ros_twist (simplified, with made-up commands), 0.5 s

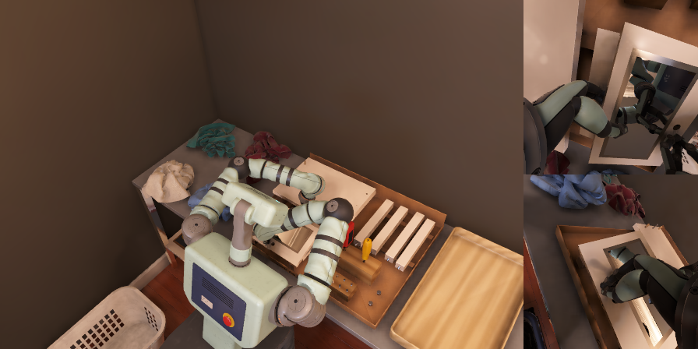R 345 121 64, -14 0 -99, 87 47 -12, 0, tips 11 35 103, 18 41 105, 3 40 103. L 477 90 86, -69 44 -58, -57 16 80, 42, tips 12 -12 105, 18 -66 105, 3 -67 105. Base. Camera -333 -604 1373, 50 52 -69, 65 -75 -9

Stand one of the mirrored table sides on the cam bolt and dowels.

right_twist: {linear: {x: 0.000, y: 0.000, z: 0.000}, angular: {x: 0.00, y: 0.00, z: 0.00}}
right_gripper: {position: 0.000}
right_thumb: {thumb_x: 0.000, thumb_y: 0.000, thumb_z: 0.000}
right_index: {index_x: 0.000, index_y: 0.000, index_z: 0.000}
right_middle: {middle_x: 0.000, middle_y: 0.000, middle_z: 0.000}
left_twist: {linear: {x: 0.000, y: 0.000, z: 0.000}, angular: {x: 0.00, y: 0.00, z: 0.00}}
left_gripper: {position: 0.031}
left_thumb: {thumb_x: 0.000, thumb_y: -0.010, thumb_z: 0.000}
left_index: {index_x: 0.000, index_y: 0.010, index_z: -0.001}
left_middle: {middle_x: 0.000, middle_y: 0.010, middle_z: 0.000}
cmd_vel: {linear: {x: 0.000, y: 0.000}, angular: {z: 0.000}}
